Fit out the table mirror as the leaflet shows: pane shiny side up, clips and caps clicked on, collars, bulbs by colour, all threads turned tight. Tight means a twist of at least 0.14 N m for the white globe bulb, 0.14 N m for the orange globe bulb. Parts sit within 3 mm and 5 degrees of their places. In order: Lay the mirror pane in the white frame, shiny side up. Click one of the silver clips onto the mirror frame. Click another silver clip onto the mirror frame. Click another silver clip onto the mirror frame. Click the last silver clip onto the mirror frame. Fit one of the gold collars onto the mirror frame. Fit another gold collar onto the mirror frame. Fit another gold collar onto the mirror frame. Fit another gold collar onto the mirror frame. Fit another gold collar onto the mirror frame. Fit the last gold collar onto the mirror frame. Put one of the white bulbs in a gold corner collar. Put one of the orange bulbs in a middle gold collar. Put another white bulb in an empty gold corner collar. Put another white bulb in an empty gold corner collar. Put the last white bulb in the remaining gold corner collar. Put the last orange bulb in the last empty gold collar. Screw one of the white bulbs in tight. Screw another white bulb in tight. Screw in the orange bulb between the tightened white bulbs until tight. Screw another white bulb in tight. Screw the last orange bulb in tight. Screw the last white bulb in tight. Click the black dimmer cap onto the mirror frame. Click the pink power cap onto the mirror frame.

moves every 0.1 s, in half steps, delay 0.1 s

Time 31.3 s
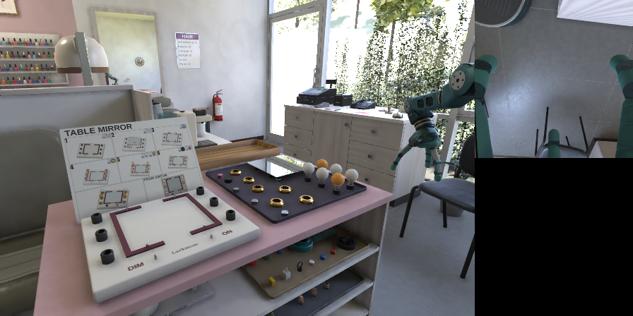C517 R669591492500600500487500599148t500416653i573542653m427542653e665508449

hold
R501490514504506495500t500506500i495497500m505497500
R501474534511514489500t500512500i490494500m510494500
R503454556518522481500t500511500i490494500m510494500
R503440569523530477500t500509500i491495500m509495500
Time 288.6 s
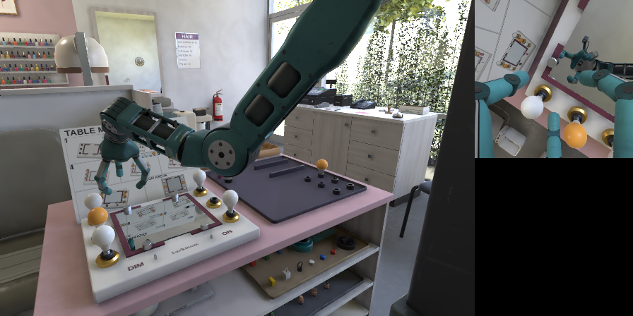C517 R424571428483595525545530416073t500455652i539522652m461522652e500536373

R603506549505518503500
R602506551505518503500
R602506551503518502500
R603506549504520500500
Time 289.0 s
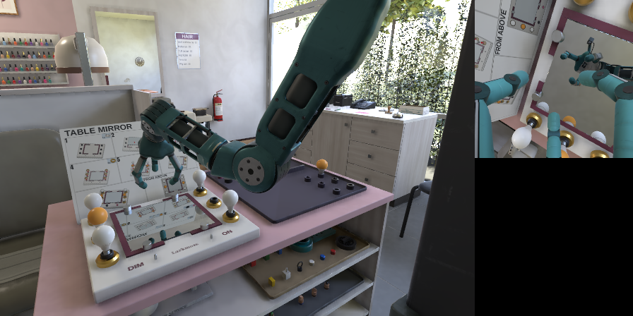C517 R445573439484594530533534412073t500455652i539522652m461522652e514543372

R601506548506518501500
R601506548506518501500
R601506548505518503500
R603504549505520503500
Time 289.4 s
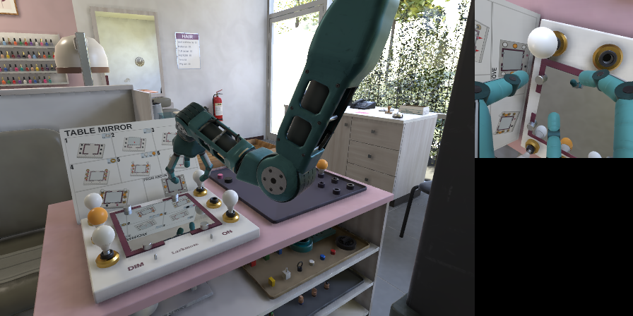C517 R463573448486593535522537410073t500455652i539522652m461522652e522546371

R602506551506520501500
R600506550506518501500
R601506548506518501500
R601504548506518501500
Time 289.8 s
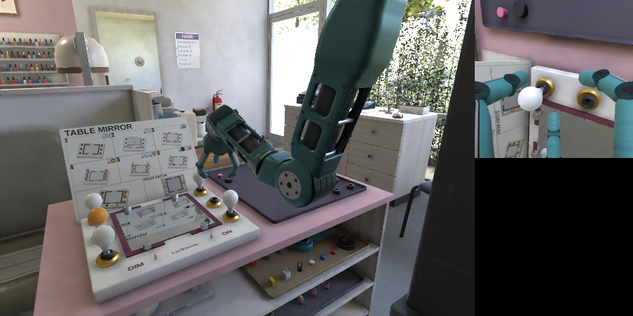C517 R484575458489591540509541409073t500455652i539522652m461522652e531548370

R601504548506518501500
R601504548506518501500
R601506548505520499500
R600506550505520499500
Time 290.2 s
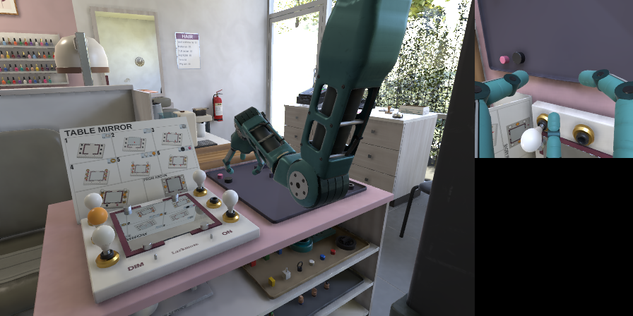C517 R508576469494589544496544410073t500455652i539522652m461522652e537549370

R600504550507518500500
R601506548507518500500
R601506548507518500500
R601504548507518500500
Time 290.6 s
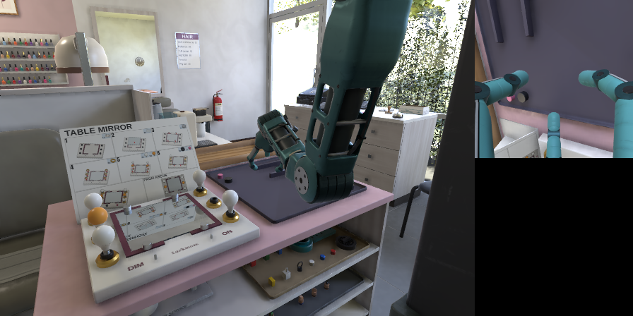C517 R529577480500587549484548414073t500455652i539522652m461522652e540548373

R600504550506518501500
R600504550504520500500
R601504548505520499500
R600504547508518498500
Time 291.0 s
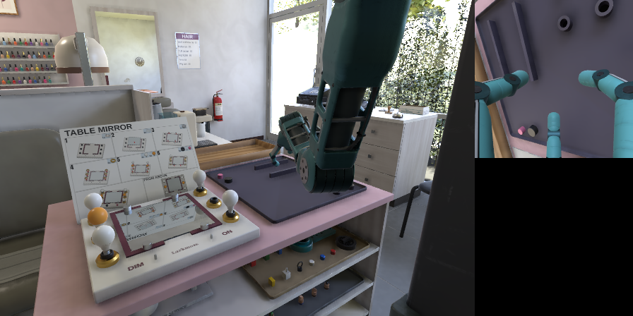C517 R550578490506586551473551418073t500455652i539522652m461522652e544546381

R601506548508518498500
R600504550505518499500
R601504548505518499500
R588502543505516499500
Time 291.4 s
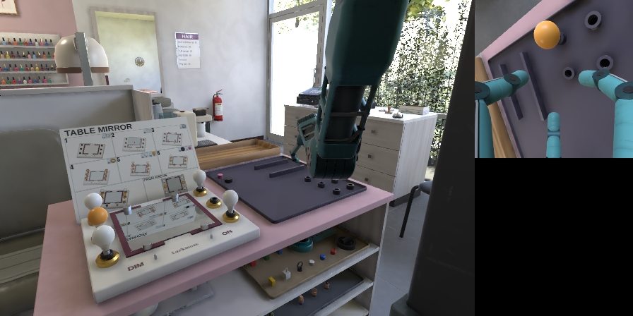C517 R569579499512584553464554424073t500455652i539522652m461522652e548544388

R567502533505514499500
R542500520
R518500506501504498500
hold
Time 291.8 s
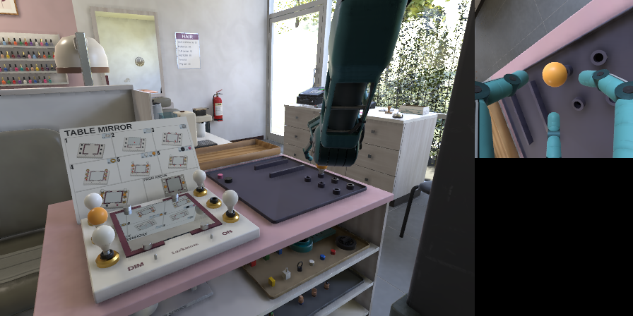C517 R581579505517582555459556428073t500455652i539522652m461522652e553539396

R498500499
hold
hold
R503514511t500505500i496498500m504498500
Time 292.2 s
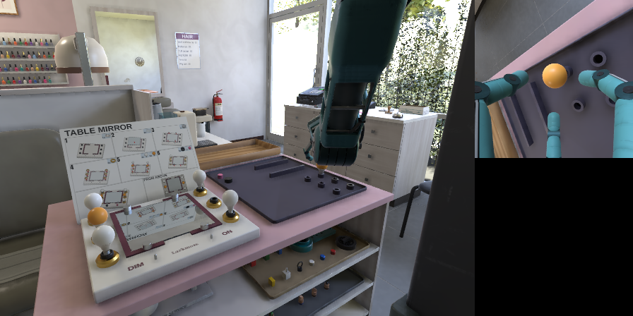C517 R581579505518582554459556428073t500455652i539522652m461522652e552539396

R507530520
R509538524t500505500m504498500
R509536524t500505500i496498500m504498500
R507532520t500505500i496498500m504498500
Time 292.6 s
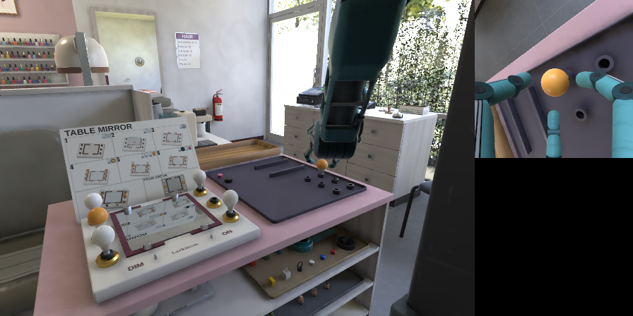C517 R583586510518582554459556428063t500461652i535520652m465520652e554535402

R504526516t500505500i496498500m504498500
R503518511t500504500i496498500m504498500
R502514508t500504500i496498500m504498500
R501508505t500504500i496498500m504498500
